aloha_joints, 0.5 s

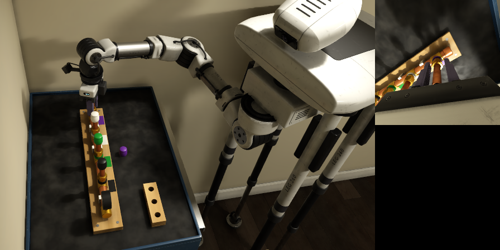R joints 90 102 -80 91 -77 100 -139, 627 -369 78, 0 0 -100, -62 -78 0, 34. Torso joints 627. Base. Camera 975 502 923, -49 -54 -69, -82 55 15
[1.577, 1.787, -1.388, 1.581, -1.349, 1.745, -2.428, 0.31, 0.627, 0.000, 0.000, 0.000]

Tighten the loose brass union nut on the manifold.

[1.578, 1.793, -1.394, 1.581, -1.343, 1.739, -2.327, 0.00, 0.627, 0.000, 0.000, 0.000]
